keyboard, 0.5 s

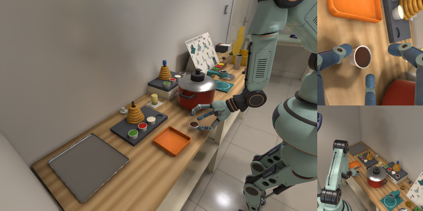R 161 486 597, -80 58 16, -12 -41 90, 64, tips 0 -40 146, 35 20 146, -35 20 147. Base. Camera 545, -3 55 83, 100 5 0

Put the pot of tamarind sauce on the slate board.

> a16 f17 w4 x1
